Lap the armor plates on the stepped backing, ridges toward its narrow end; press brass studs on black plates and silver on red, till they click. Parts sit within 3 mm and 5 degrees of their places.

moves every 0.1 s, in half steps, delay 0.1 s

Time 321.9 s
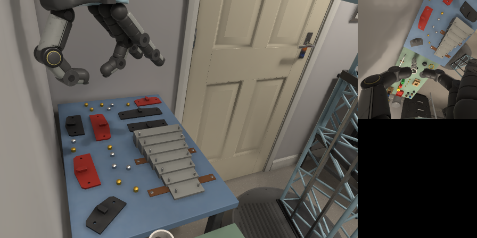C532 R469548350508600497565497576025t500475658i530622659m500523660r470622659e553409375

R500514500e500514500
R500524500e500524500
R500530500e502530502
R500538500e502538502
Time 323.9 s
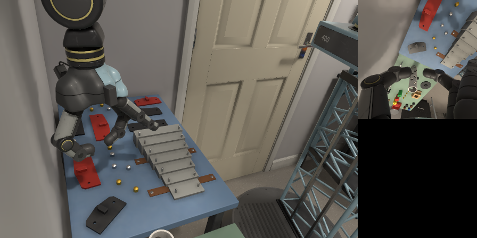C532 R469587350508600497565497576025t500475658i530622659m500523660r470622659e553447374

R500538502e502540500
R500540500e502540500
R500538498e502538500
R500540500e500538500
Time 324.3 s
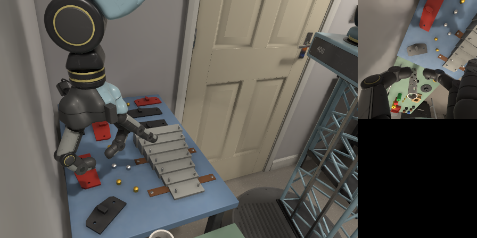C532 R469596350508600497565497576025t500475658i530622659m500523660r470622659e553456375

R500536502e500536500
R500536502e502534502
R500538500e502538500
R500540500e500540500
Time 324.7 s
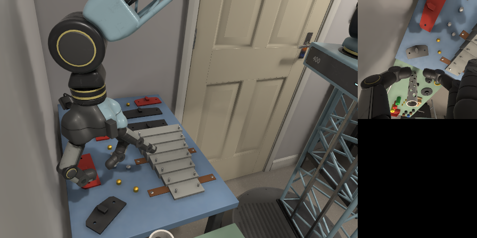C532 R469604350508600497565497576025t500475658i530622659m500523660r470622659e553464375

R500536500e502536500
R500536500e502536502
R502538500e502538502
R500544500e500542500
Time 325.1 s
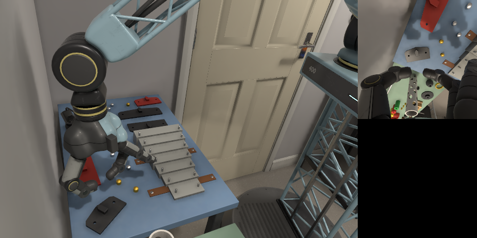C532 R469612350508600497565497576025t500475658i530622659m500523660r470622659e553472375

R500540500e500540500
R500540500e500538500
R500536502e502536500
R500534502e502536500
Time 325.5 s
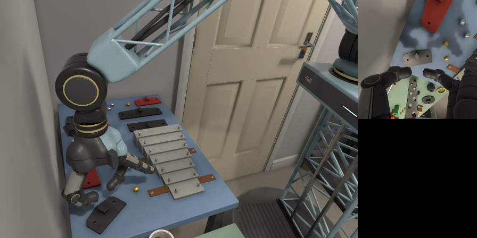C532 R469621350508600497565497576025t500475658i530622659m500523660r470622659e553481375

R500530500e504534502
R500524500e504528502
R500516500e502518502
Re500508500
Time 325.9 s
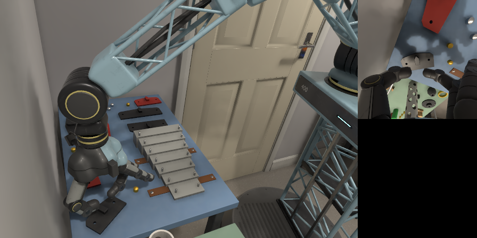C532 R469627350508600497565497576025t500475658i530622659m500523660r470622659e553488375

hold
hold
hold
R500512504t500502500i500503498m500498500r500503498
R503524506t500502499i500502498m500496499r500502498
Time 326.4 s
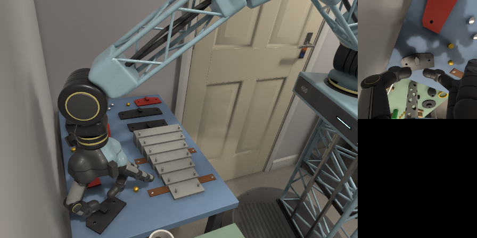C532 R469627350508600497565497576025t500475658i530622659m500523660r470622659e553489375

R503528506500502500500t500501500i500502498m500499500r500502498
R502526504t500502499i500500499m500497499r500500499
R500524502t500501500i500501499m500501501r500501499
R500524500m500499501
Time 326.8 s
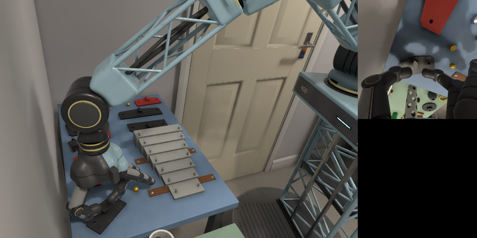C532 R469633351508600497566497575021t500476658i530624658m500520660r470624658e552492374

R500518500t500504500m500496500
R500514500t500505500m500495500
Rm500495500
Rt500504500m500495500
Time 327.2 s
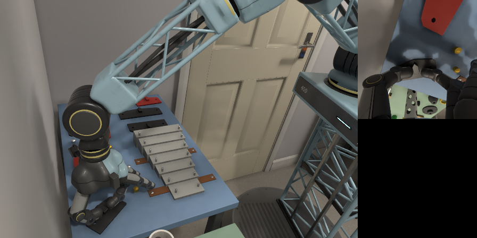C532 R469637351508600497566497575015t500479658i530625657m500517660r470625657e551494374

Rt500500499i500499501m500497498r500499501
Rt500504497i500494505m500491495r500494505
R502504502500500500500t500507495i500493506m500485491r500493506
Rt500508495i500492506m500485491r500492506
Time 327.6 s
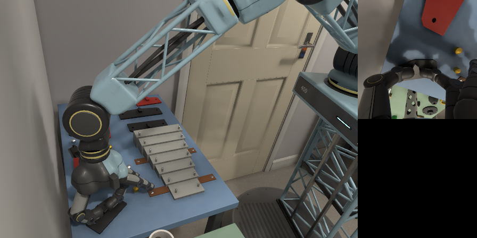C532 R469637351508600497566497575010t500481657i530622659m500515659r470622659e551494374

R500498502t500510496i500492506m500484492r500492506
R500488500i500492506r500492506
R500472498i500492505r500492505
R504456500500496500500i500492505m500484491r500492505
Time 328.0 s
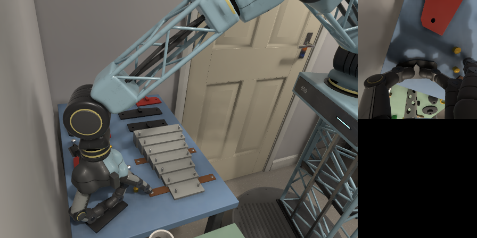C532 R469635351508600497566497575008t500482657i530612666m500514660r470612666e551494374

R506448501500490500500i500492505r500492505
R513460507500480500500i500492505r500492505
R521482510500468500500i500492505r500492505
R530496515500452500500i500492504r500492504
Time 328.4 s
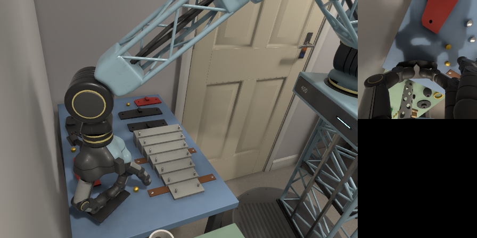C532 R471627352508600498557497582008t500482657i530603672m500514660r470603672e554487376

R536498518500442500500
R542498519502436498500
R547500521502434498500i500497501r500497501
R547500521500432500500
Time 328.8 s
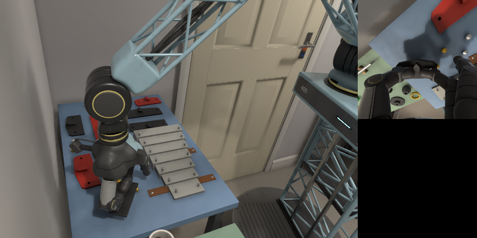C532 R479626355509600502516497599008t500482657i530596676m500514660r470596676e556481379

R547500523500432500500
R547498521500434500500
R547500521502434500500
R547500523502434500500e511470529
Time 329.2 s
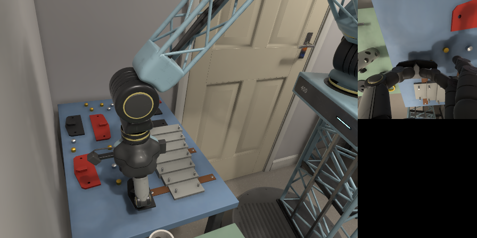C532 R490627360506600505466497594008t500482657i530594676m500514660r470594676e559474384

R547500521500434498500
R547500523500434498500
R547498523500434500500
R549498521500434500500
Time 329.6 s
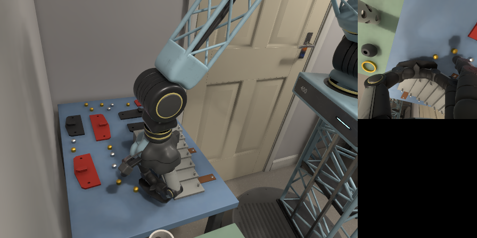C532 R500627365503600508425497566008t500482657i530594676m500514660r470594676e561467390

R547498523502434500500
R547500523502434498500
R547500521500434498500
R545500521500434500500
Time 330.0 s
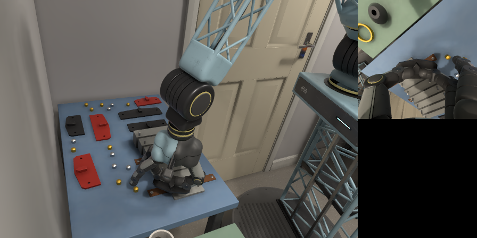C532 R510627369499600509402497521008t500482657i530594676m500514660r470594676e565461396

R545500521500436500500
R538502518500444500500
R530502515500454498500
R521502512502468498500
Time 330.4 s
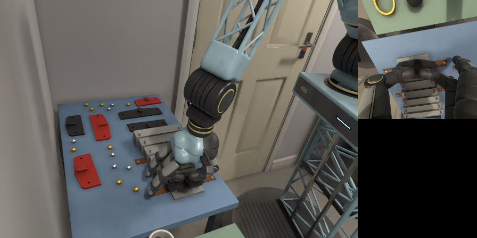C532 R519627373495600507403497475008t500482657i530594676m500514660r470594676e567456401

R511502507500480500500
R504502502500492500500
hold
R500500500
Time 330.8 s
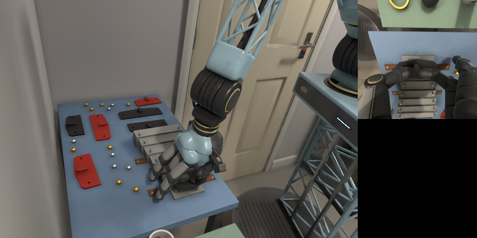C532 R521627374494600506407497463008t500482657i530594676m500514660r470594676e568455403

R500500502500500500500
hold
R500500500
hold
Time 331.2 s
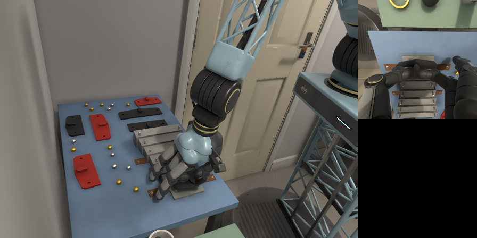C532 R521627374494600506407497463008t500482657i530594676m500514660r470594676e568456403

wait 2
R500502500
R500504496500502500500
R497508494
R497510494502504500500
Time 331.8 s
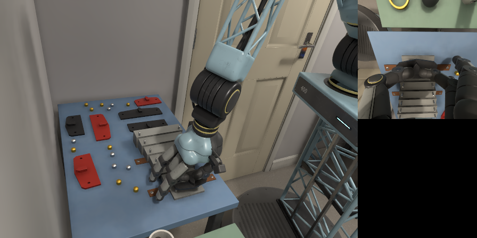C532 R521628374494600506407497464008t500482657i530594676m500514660r470594676e567456402

R500510496
R500510496500502498500
R500508498500502498500
R498508500
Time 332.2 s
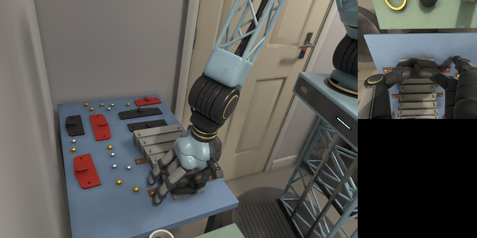C532 R521630372495600507406498465008t500482657i530594676m500514660r470594676e566458400

R500508498
R500508500
R500508502
R500508500
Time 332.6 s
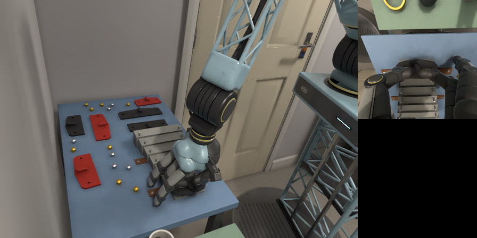C532 R520632372496600507406499466008t500482657i530594676m500513660r470594676e565459400

R500508500
R500508500
R500506500t500506497m500489494
R500504500t500501499m500497499
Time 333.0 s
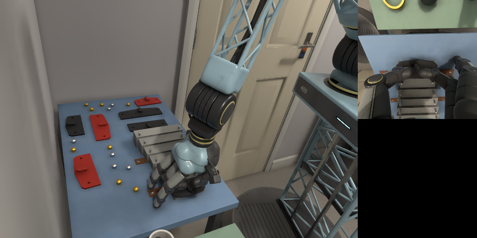C532 R520634372496600507406499466008t500482657i530594676m500513660r470594676e564461399

Rt500499500m500501500
hold
Rt500498500
Rm500501500
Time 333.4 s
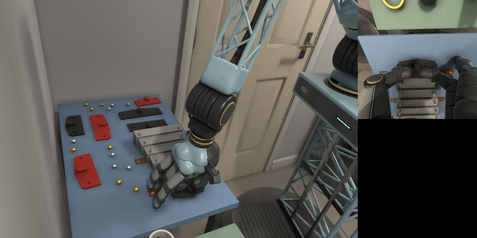C532 R520634372496600507406498466010t500482657i530594676m500515660r470594676e564461399

Rt500496501m500502500
hold
Rt500496501m500503500
hold
Rt500496501
Rt500496502
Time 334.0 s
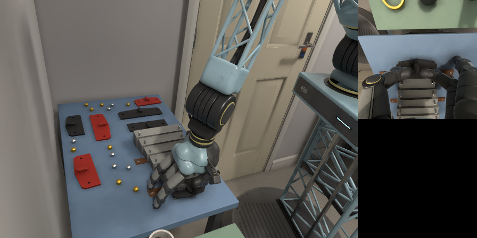C532 R520634372496600507406498466015t500479656i530594676m500517659r470594676e564461399

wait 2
R502488502t500494502i500504498m500505501r500504498e503492510
R502472502t500492503i500513494m500508501r500515492e510480519
R499446506t500496502i500518490m500505501r500517491e524466532
R496430515t500501500i500517490m500502500r500520487
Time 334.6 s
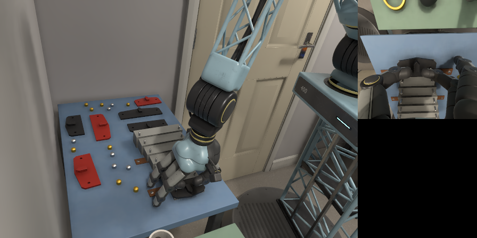C532 R520631372496600507406498466024t500474658i530599674m500521660r470599674e565459401

R488432534500498500500i500516489m500499500r500517488
R482448554i500513490
R471472582500498498500r500507494
R463490601500496498500i500505496r500503497
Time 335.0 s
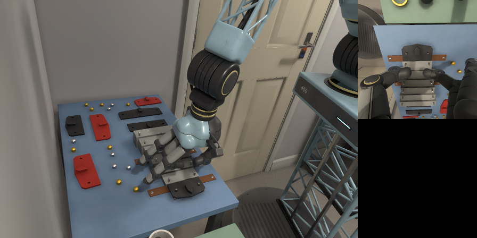C532 R518618379495600507406498465025t500475658i530620661m500523660r470621660e571450411

R459498613
R457500620500496500500
R456500622500496500500
R456500622502496500500r500501500
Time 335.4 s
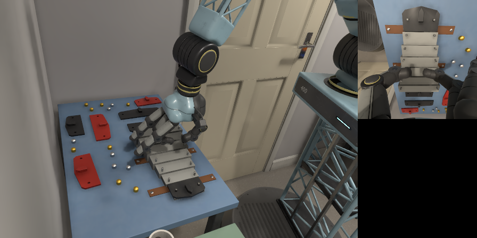C532 R510616403496600507407499462024t500475658i530625657m500522660r470624657e569449426

R457500622502496500500e487510578
R458500622
R456500624500496500500
R457500622
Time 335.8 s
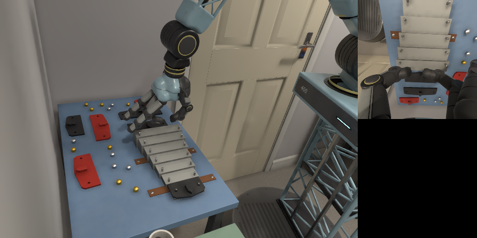C532 R501616429496600507408499460024t500475658i530625657m500522660r470625656e566451443

R457500620502496500500
R458500622502496500500
R457500622500496500500
R458500622500496500500
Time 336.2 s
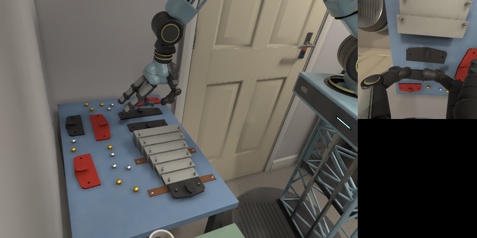C532 R492617455497600507410500457024t500475658i530625657m500522660r470625657e565456459

R459510619
R458520611502496502500e486542568
R465532597
R473540578500498502500
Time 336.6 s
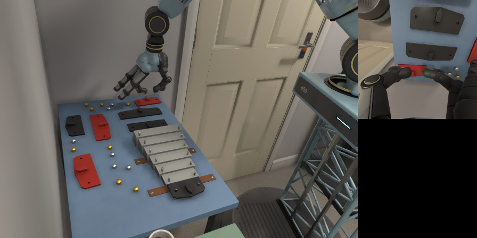C532 R483619481497600507411500454024t500475658i530625657m500522660r470625657e563463475

R482540552500498500500
R490532531
R496518515
R498508502
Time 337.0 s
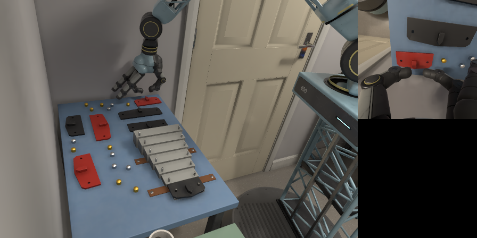C532 R479627494497600506412500453024t500475658i530625657m500522660r470625657e559472483

R500502498
hold
hold
hold
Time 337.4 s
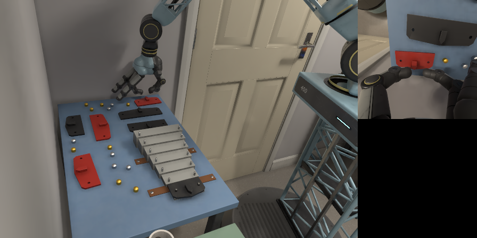C532 R478628494496600507412500453024t500475658i530625657m500522660r470625657e558472483

hold
R506510499t500503500m500497500
R510522499t500502499i500499501m500496498r500499501
R508528499502500502500t500501500i500500499m500499500r500499500
R506528499i500499500m500499500
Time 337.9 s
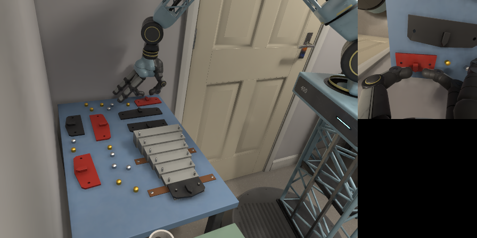C532 R480631494496600507412500453020t500477658i530624657m500520659r470625657e558473483

R504526500t500504498i500497502m500493497r500498502
R502524502t500501500i500501499m500499500r500503497
R498518500t500504500m500497501
R498510498t500504501m500498502r500504496
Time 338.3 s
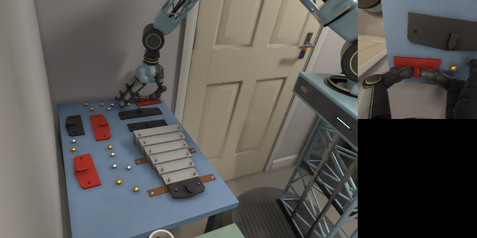C532 R480636494496600508412500453015t500478657i530623658m500517658r470621660e555476483

R500506500m500496501
Rt500498501m500496501
Rt500500499i500500501m500497499
Rt500505497i500497503m500491495r500501499
Rt500509495i500493506m500487492r500497502
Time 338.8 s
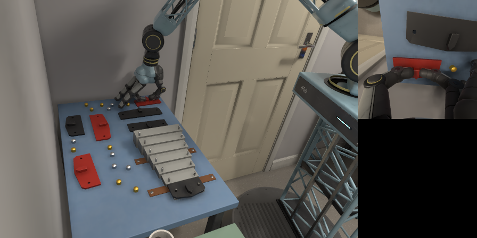C532 R480637494496600508412500453011t500480657i530625657m500514660r470620661e555477483

Rt500510496i500493506m500486492r500494505
R500500500i500492506m500486493r500494505
R500488500i500492506r500496503
R500472498i500492506r500496503
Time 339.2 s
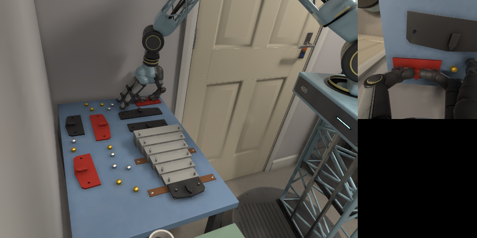C532 R480637494496600508412500453008t500482656i530618663m500513658r470613667e555477483

R502444496500496500500i500492505m500485492
R503424490500490500500i500492505
R509420477500480500500t500509496i500492505r500498501
R516432462500468500500i500492505
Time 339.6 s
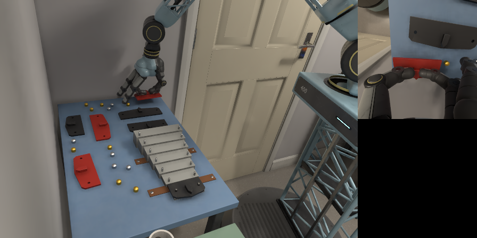C532 R480626493495600508413499450008t500482657i530608670m500513659r470609670e560470482

R520454445500454498500i500492504
R524478431500444498500r500497502
R525494423500438498500
R529498416500436498500i500496501r500496502e515490508
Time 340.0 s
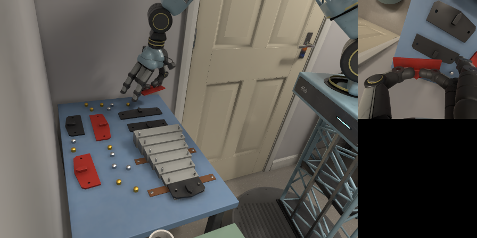C532 R484616482493600506434500425008t500482657i530598675m500513659r470607671e567461480

R529500416500434498500i500497501r500499500e513492509
R529500416498434500500
R529500416498436500500r500497501
R529500416500436498500r500495502
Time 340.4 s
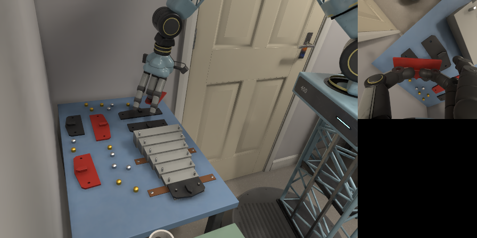C532 R490616463491600502478500402008t500482657i530595676m500513659r470604672e570459481

R529500416500436498500
R528500414498436498500r500495502
R529500416498434500500r500495502
R529500416500434500500
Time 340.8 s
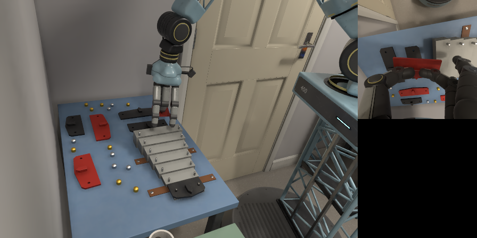C532 R496616445492600498526500403008t500482657i530595676m500513659r470598674e570459480

R526500414500436500500
R528500414500436498500e483518506
R529500416500436498500
R529500416498436498500
